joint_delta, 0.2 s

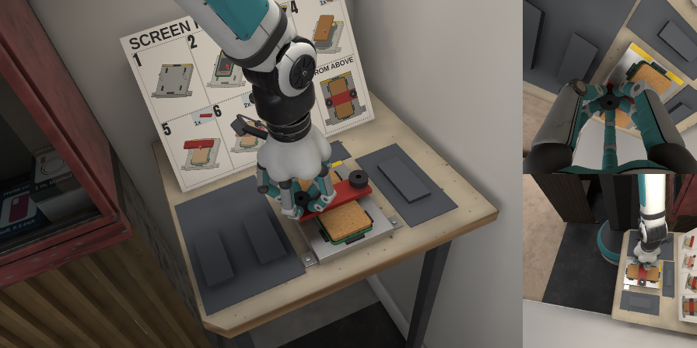R joints -23 52 99 0 29 45, 555 207 64, 0 0 -100, 93 -37 0, 25, tips 0 -21 145, 19 -6 146, 12 16 145, -12 17 145, -19 -6 145. Torso joints 858. Camera 423 -204 575, 13 69 -71, 92 -35 -17

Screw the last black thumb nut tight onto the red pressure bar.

R500501498498503766485t500513494i485507492m490487491r509483490l517505490
